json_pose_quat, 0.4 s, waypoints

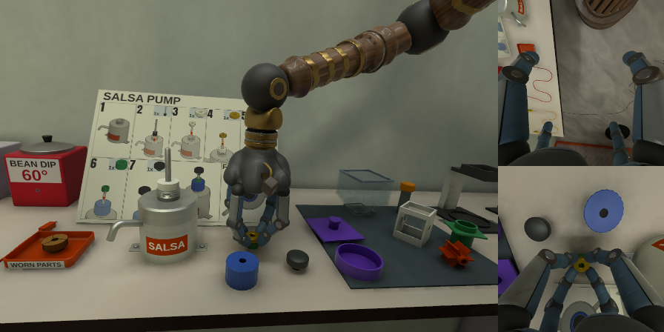R 490 -28 789, 0 0 -100, 92 39 0, 27, tips 0 -21 179, 23 0 179, 1 25 179, -23 1 179. L 338 480 1086, 8 -3 -100, -91 -40 -6, 195, tips 0 110 179, 110 0 179, 0 -110 179, -110 0 179. Base. Camera 103 217 1062, 83 -48 -28, -48 -87 7
{"right": {"position": [0.490, -0.028, 0.789], "rotation": [0.001, 0.554, 0.833, -0.002], "gripper": 0.027, "thumb": [0.000, -0.021, 0.179], "index": [0.023, 0.000, 0.179], "middle": [0.001, 0.025, 0.179], "ring": [-0.023, 0.001, 0.179]}, "left": {"position": [0.338, 0.480, 1.086], "rotation": [0.007, -0.836, 0.547, -0.042], "gripper": 0.195, "thumb": [0.000, 0.110, 0.179], "index": [0.110, 0.000, 0.179], "middle": [0.000, -0.110, 0.179], "ring": [-0.110, 0.000, 0.179]}, "base": [0.000, 0.000, 0.000]}

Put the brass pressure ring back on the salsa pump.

{"right": {"position": [0.490, -0.028, 0.823], "rotation": [0.000, 0.477, 0.879, -0.002], "gripper": 0.012, "thumb": [0.000, -0.009, 0.173], "index": [0.006, 0.000, 0.170], "middle": [0.000, 0.006, 0.169], "ring": [-0.005, 0.000, 0.169]}}
